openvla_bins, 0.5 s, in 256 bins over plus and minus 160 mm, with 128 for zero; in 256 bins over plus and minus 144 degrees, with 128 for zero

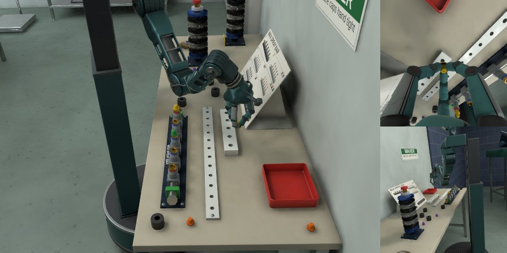R 166 -14 1288, 6 83 55, -99 12 -7, 10, tips 0 -13 152, 12 7 152, -11 7 152. Base. Camera 895, -3 -81 -58

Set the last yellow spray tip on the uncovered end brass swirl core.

46 167 65 129 132 132 0 128 128 128 128 128 128 129 128 127 128 128 128
